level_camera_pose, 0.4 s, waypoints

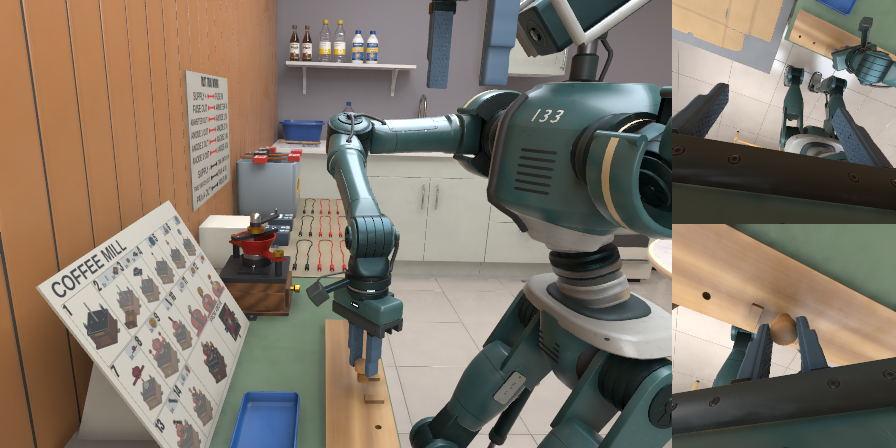R 55 403 643, 0 100 0, -63 0 78, 26. L 117 -25 449, 0 100 0, -17 0 99, 110. Base. Camera 1224, 1 26 96, 100 -3 0
R514601411500600500437500578026 L529494362500600500483500599110 B500500500

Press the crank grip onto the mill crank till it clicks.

R502579439500600500437500578000
